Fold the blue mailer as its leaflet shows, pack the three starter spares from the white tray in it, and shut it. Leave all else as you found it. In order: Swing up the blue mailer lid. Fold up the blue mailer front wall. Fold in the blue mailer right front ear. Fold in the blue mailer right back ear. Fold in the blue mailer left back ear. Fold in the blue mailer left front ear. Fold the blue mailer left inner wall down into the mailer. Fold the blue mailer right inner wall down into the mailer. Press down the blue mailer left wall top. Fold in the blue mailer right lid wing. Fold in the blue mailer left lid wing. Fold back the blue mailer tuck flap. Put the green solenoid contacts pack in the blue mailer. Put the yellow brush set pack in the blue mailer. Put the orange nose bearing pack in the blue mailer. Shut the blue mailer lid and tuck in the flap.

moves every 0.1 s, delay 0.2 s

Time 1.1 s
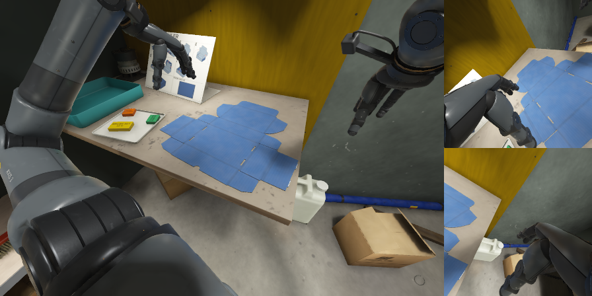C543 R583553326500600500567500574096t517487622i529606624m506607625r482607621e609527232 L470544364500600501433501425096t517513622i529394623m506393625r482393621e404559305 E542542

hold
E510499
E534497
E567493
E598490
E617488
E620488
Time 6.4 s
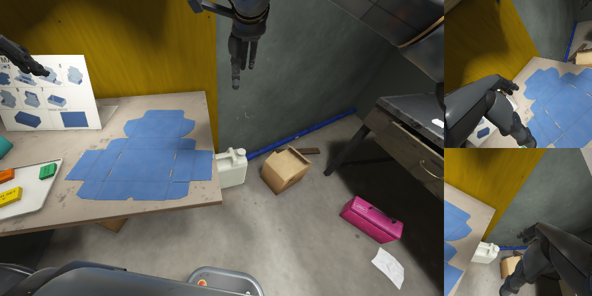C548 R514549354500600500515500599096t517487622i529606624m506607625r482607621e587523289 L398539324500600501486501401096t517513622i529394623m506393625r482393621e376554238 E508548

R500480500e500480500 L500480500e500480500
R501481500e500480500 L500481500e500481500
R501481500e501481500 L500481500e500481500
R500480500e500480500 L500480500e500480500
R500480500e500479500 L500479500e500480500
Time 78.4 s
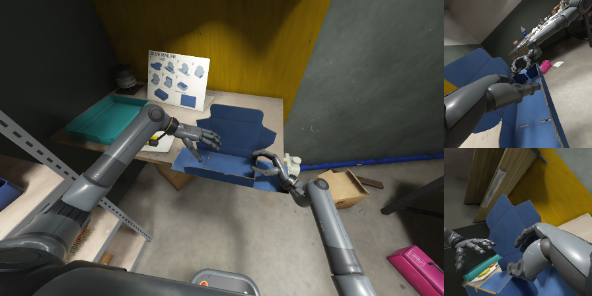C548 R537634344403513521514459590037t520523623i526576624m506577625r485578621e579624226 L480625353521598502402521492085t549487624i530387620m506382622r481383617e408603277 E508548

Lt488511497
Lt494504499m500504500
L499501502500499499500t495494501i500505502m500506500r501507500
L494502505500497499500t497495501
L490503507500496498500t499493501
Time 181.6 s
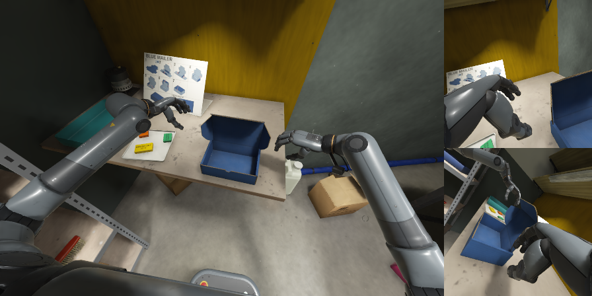C549 R563621344465591524426458553038t517519623i526574625m506574625r485574621e606607234 L464602374550586515483526405065t517494624i527412624m506412625r484412621e392590264 E508548

hold
hold
hold
hold
hold
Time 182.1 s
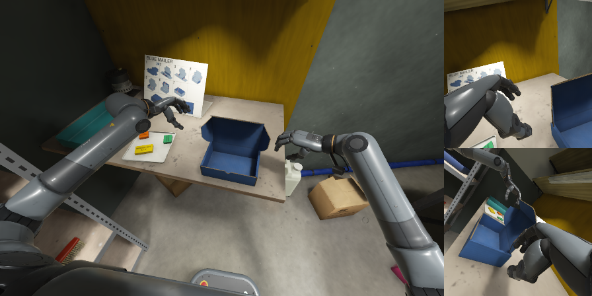C548 R563620346466591525426458552038t517519623i526574625m506574625r485574621e607608240 L464600375550585517483528405065t517494624i527412624m506412625r484412621e393591270 E508548

hold
hold
hold
L489516507497496507500t500503500i500497500m500497500r500497500
L477532514493493513500t500505500i500495500m500495500r500495500
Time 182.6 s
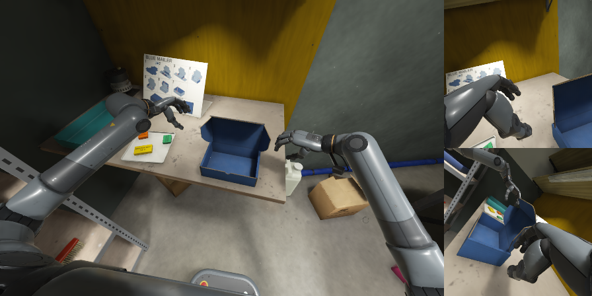C548 R563620346466591525426458552038t517519623i526574625m506574625r485574621e607608239 L464601375550585516483528405065t517494624i527412624m506412625r484412621e393591269 E508548

L473537514492492515500
L473535512493492516500
L473535512493492516500
L474536513493491516500
L474536514493491516500
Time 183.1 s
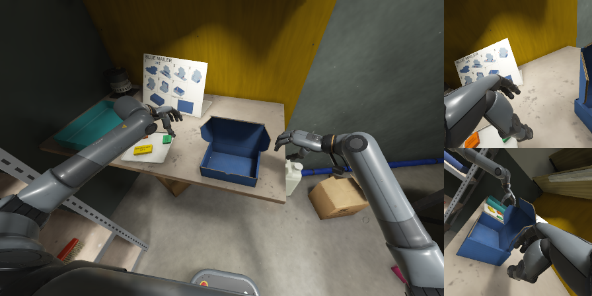C548 R563620346466591525426458552038t517519623i526574625m506574625r485574621e607608238 L449620382522597509492511401075t517499624i528408624m506407625r483407621e395589273 E508548

L474535514493492514500
L474529514495492510500
L474524515498492505500
L473520515499492502500
L475517514500493501500
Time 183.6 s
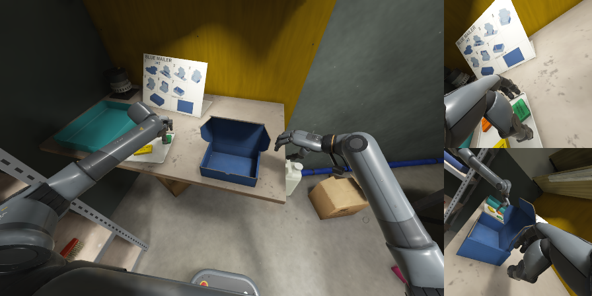C548 R563620345466591525426458552038t517519623i526574625m506574625r485574621e606608238 L433638389501600500508500400075t517499624i528408624m506407625r483407621e401591280 E508548

L485509508
hold
L500499500500499500500
hold
L500500500
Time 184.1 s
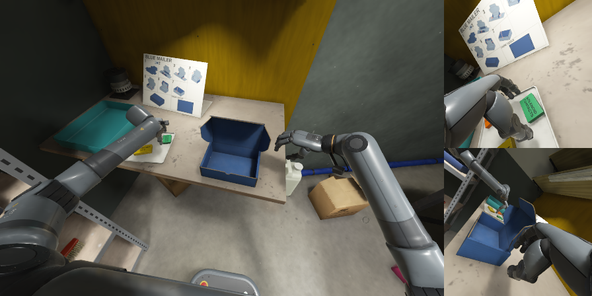C548 R563620345466591525426458552038t517519623i526574625m506574625r485574621e606608238 L427642393500600500514500401075t517499624i528408624m506407625r483407621e403592282 E508548

hold
hold
hold
L499500500
hold
hold
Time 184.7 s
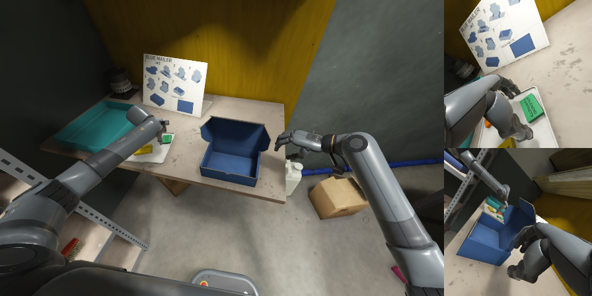C548 R563620345466591525426458552038t517519623i526574625m506574625r485574621e606608238 L426642393500600500515500401075t517499624i528408624m506407625r483407621e403592282 E508548

hold
L508507501t500494500i499507500m500506500r500505500
L515513502t500489500i499512500m500511500r501510500
L513515501t500488500i499513500m500512500r501511500
L506513500t500489500i499512500m500512500r501511500
L502508500t500501500i500501500m500501500
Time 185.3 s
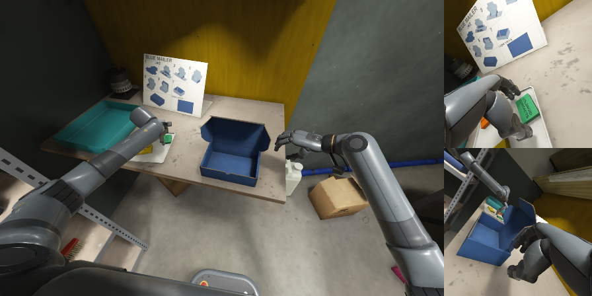C548 R563620345466591525426458552038t517519623i526574625m506574625r485574621e606608238 L430646394500600500515500401060t517492624i527416625m506415625r484414621e406594284 E508548

Lt500496500i500501500m500499500r500505500
L500503499500499500500t501490500i500503500m500499500
Lt501487499i500506500m500501500
Lm500502500
L499501500t501487498i499509499m500505499r500503500
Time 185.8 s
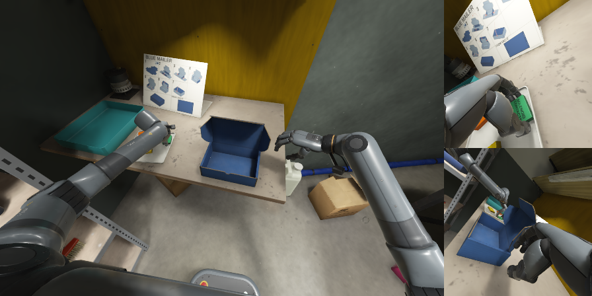C548 R563620346466591525426458552038t517519623i526574625m506574625r485574621e606608238 L431648394500600501515501401051t516487624i527420625m506418624r485423621e407595284 E508548

L499492500m500506499
L501481498499501500500i499510499
L510470487500506500500e484489493
L518467474500512500500
L521475469500515500500
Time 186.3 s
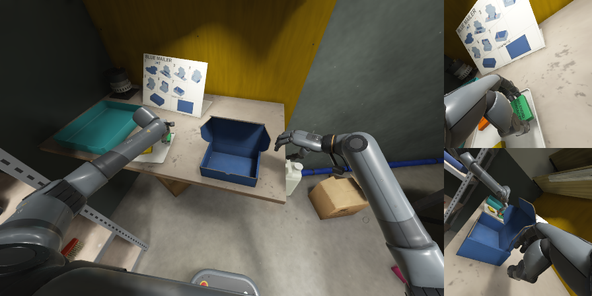C548 R563620345466591524426458552038t517519623i526574625m506574625r485574621e606608238 L433641391500600500512500401051t516487623i526421625m506419624r485426621e404592282 E508548

L522486468500517500500
L522493469499518500500t502486499i499508499
L523495469499518500500
L523494469500518499500
L523494468500519499500
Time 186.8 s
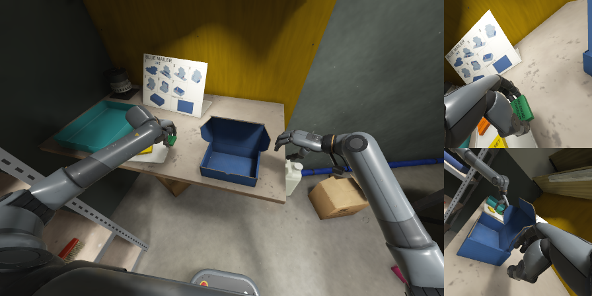C548 R563620345466591524426458552038t517519623i526574625m506574625r485574621e606608238 L445633374499600500480500402050t516487623i526421625m506420624r485426621e394588273 E508548

L523494468499519500500
L522494469499518500500
L523494469500518499500
L524494470500517499500e492489494
L529495473499513500500
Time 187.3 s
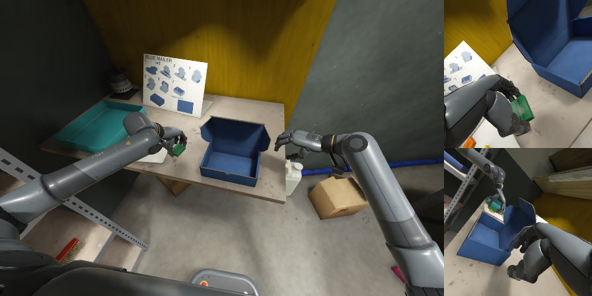C548 R563620345466591525426458552038t517519623i526574625m506574625r485574621e606608238 L458630357500600501448501415050t517487624i526421625m506420624r485426621e388584266 E508548

L537497478499508500500
L544499482500504500500
L548499484
L549499485
L549499486
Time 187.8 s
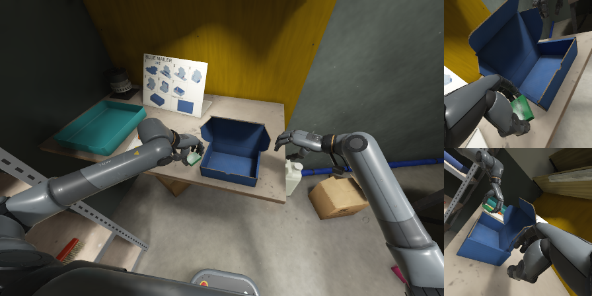C548 R563620345466591525426458552038t517519623i526574625m506574625r485574621e606608238 L482629344500600500436500423050t517487624i526421625m506420624r485426621e393589271 E508548

L549500491500499499500
L549502497500497499500
L550502500500496500500
L551502501500496500500
L551502502500496500500
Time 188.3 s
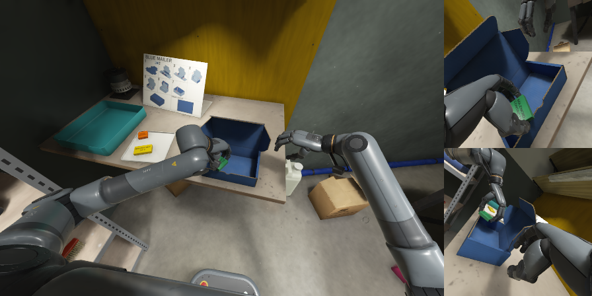C548 R563620345466591525426458552038t517519623i526574625m506574625r485574621e607608238 L509629341500600500440500420050t517487624i526421625m506420624r485426621e412600283 E508548

L547501501500497500500
L529500500500498499500
L509500500
hold
hold
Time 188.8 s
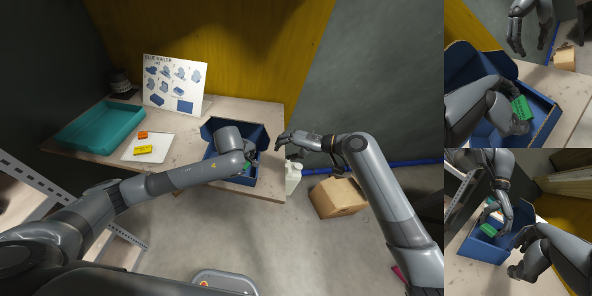C548 R563620345466591525426458552038t517519623i526574625m506574625r485574621e606608238 L525630342500600500443500418050t517487624i526421625m506420624r485426621e429603290 E508548

hold
hold
L502517508
L503533515500499500500
L502537513
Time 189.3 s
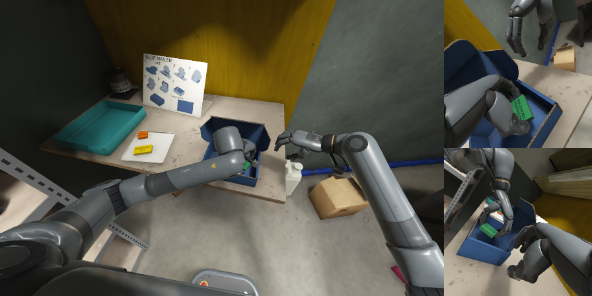C548 R563620346466591525426458552038t517519623i526574625m506574625r485574621e606608238 L525635345500600500444500417050t517487624i526421625m506420624r485426621e429604290 E508548

L501533506
L500524501501500500500
L500514499
L499506500
hold
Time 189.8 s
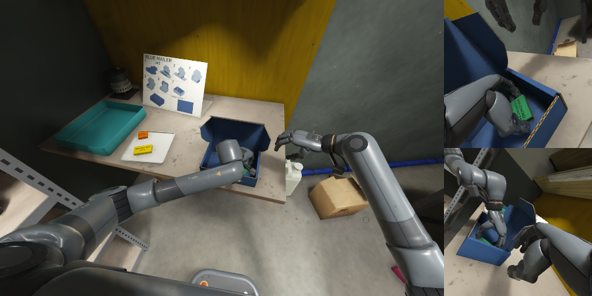C548 R563620345466591525426458552038t517519623i526574625m506574625r485574621e606608238 L526649347500600500444500417050t517487624i526421625m506420624r485426621e431607287 E508548

hold
L500500500
Lt502490499i500506499m500503500
Lt501497500i500502500m500501500
Lt500501500i500499500m500499500r500499500
Lt499501500i500499500m500499500r500498500
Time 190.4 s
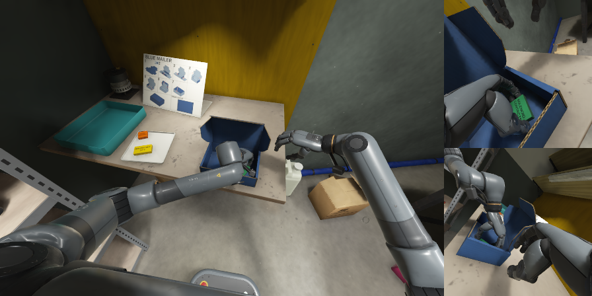C548 R563620345466591525426458552038t517519623i526574625m506574625r485574621e606608238 L526649347500600500444500417051t517487624i527421625m506419625r485426621e431607287 E508548

Lt499502500i500498500m500498500r500497500
Lt500502500i500498500m500497500r500497500
Lt500506500i501494500m500494500r499493500
Lt500507500i501492500m500493500r499487500
Lr499488500
hold
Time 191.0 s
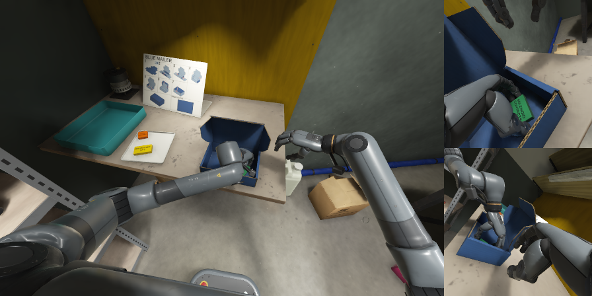C548 R563620345466591525426458552038t517519623i526574625m506574625r485574621e606608238 L526649347500600500444500417061t517493624i527416625m506414625r484420621e431607287 E508548

L500497500t500501500
L500485500e498494506
L500471499e497490510
L499460498
L496457497
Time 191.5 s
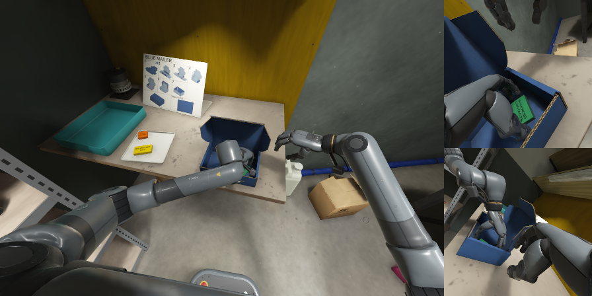C548 R563620345466591525426458552038t517519623i526574625m506574625r485574621e606608238 L526642347500600500444500417070t516497624i527411625m506410625r484410621e430605289 E508548

L478471496500502500500
L460489494500503500500
L451497493499503500500
L450498492499504500500
L451498492500504500500
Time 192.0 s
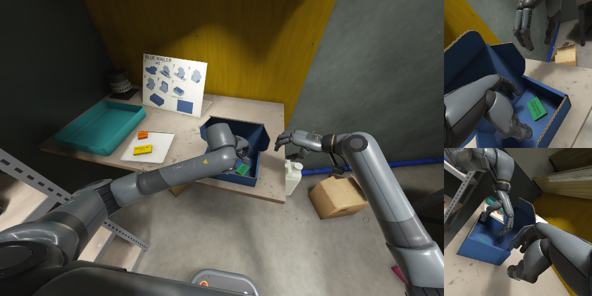C548 R563620345465591525426458552038t517519623i526574625m506574625r485574621e606608238 L514630344500600500442501419070t516497624i527410625m506410625r484410621e417601286 E508548

L451499495500504501500e458481476
L452499502
L453500511
L453501515
L453500516
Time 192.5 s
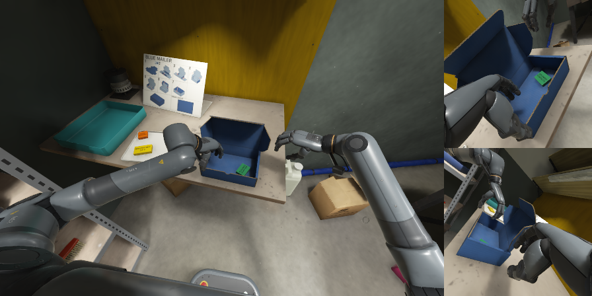C548 R563620346466591525426458552038t517519623i526574625m506574625r485574621e606608238 L485629344500600500437500422070t516497624i527410625m506410625r484410621e396592273 E508548

L453500515
L453500515500499500500
L458502515500492500500
L461505516500485500500
L463506516499483500500
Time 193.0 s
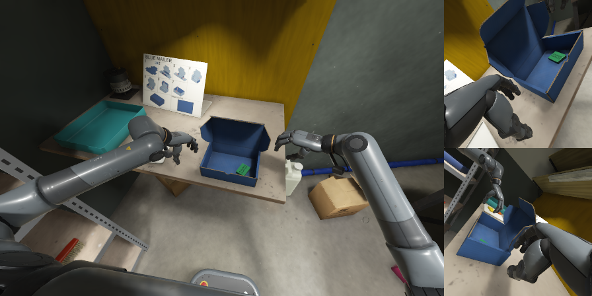C548 R563620345466591525426458552038t517519623i526574625m506574625r485574621e607608238 L459629353500600500441501419070t516497624i527410625m506410625r484410621e386581265 E508548

L464505516500483501500
L464505516500482501500
L463505515500482500500
L464505515500483500500
L463505516500482501500
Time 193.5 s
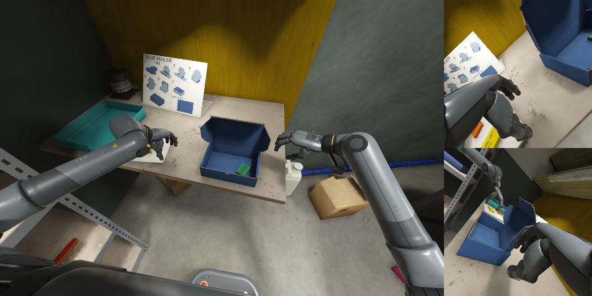C548 R563620345466591525426458552038t517519623i526574625m506574625r485574621e606608238 L441632361500600500467500405070t516497624i527410625m506410625r484410621e385581261 E508548

L463506516500482501500
L464505516500483500500
L465506515500483500500e502502504
L465507513500484501500
L467510510501488501500
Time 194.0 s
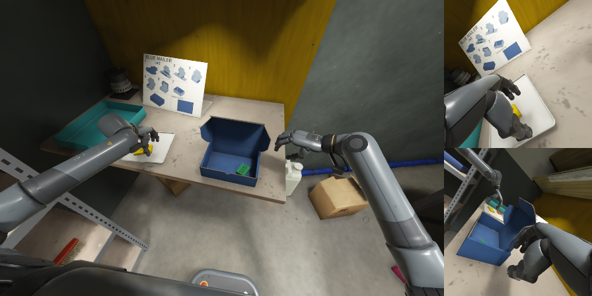C548 R563620345466591525426458552038t517519623i526574625m506574625r485574621e606608238 L419635370501600499504499400070t516497624i527410625m506410625r484410621e386583261 E508548

L470513507501492501500
L471515504500494500500
L474513504500495500500
L484508502
hold
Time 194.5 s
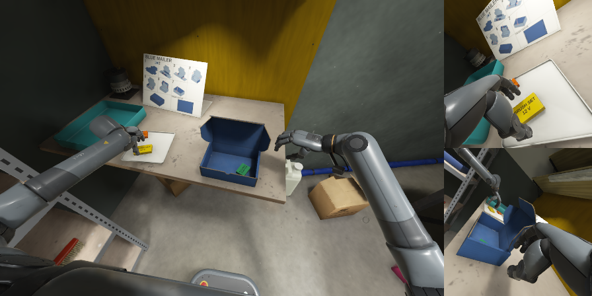C548 R563620345466591525426458552038t517519623i526574625m506574625r485574621e607608238 L402641374501600500520500402070t516497624i527410625m506410625r484410621e387585262 E508548

L500500500
hold
L502501500t500498500i500503500m500503500r500502500
L510507502t500492500i499508500m500508500r501508500
L518513503t500489500i499512500m500512500r501511500
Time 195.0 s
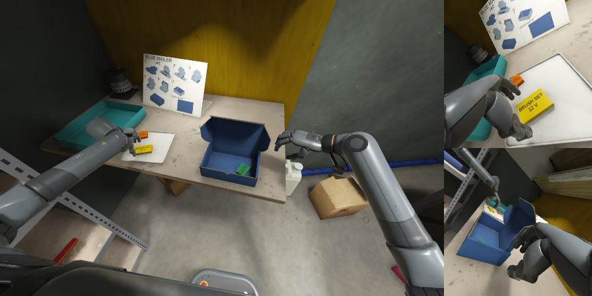C548 R563620345466591525426458552038t517519623i526574625m506574625r485574621e606608238 L401642374500600500521500402069t516497624i527411625m506411625r484410621e387586262 E508548

L516515502t500489500i499512500m500512500r501511500
L508513501t500490500i499510500m500511500r501511500
L502507501t500491500i500498500m500505500r500505500
Lt501500500i500501500m500499500r501506500
Lt501494499i500503499m500500499r500502499
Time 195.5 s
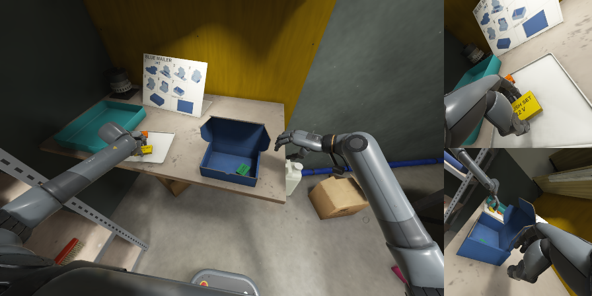C548 R563620346466591525426458552038t517519623i526574625m506574625r485574621e606608238 L406648376500600500521500402045t516486624i526424625m506425625r485425622e390590264 E508548

Lt501490498i499508499m500502499
L501501499t501488498m500503499r500503499
L501491498t501487498i499509499m500505499r500502500
L504479497500502500500
L516468493500507500500t500487499
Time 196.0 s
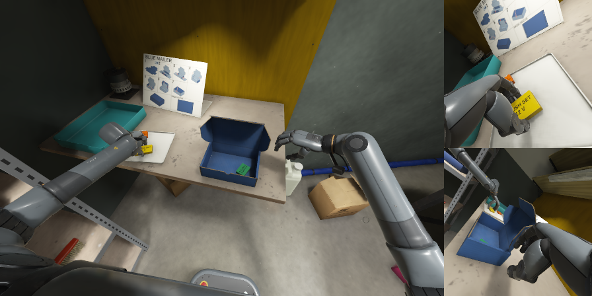C548 R563620345466591525426458552038t517519623i526574625m506574625r485574621e606608238 L407648375500600500520500402044t517485623i526424625m506424624r485425621e390589263 E508548

L530466487500512500500r500503499
L538477483500515500500
L540488482500518500500e493489494
L540493482499519500500
L540495482499519500500
